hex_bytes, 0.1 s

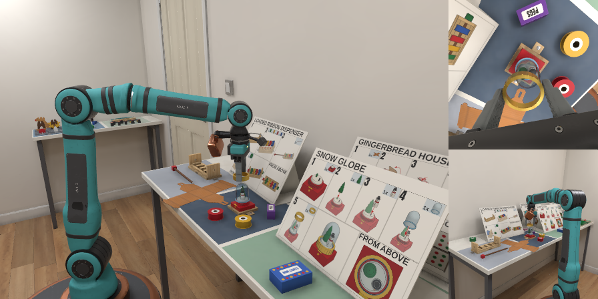R 44 415 1157, 0 100 0, -26 0 -97, 59. Camera 1366, -1 26 96, 100 4 0

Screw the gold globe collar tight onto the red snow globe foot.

80680B8098008008007DE
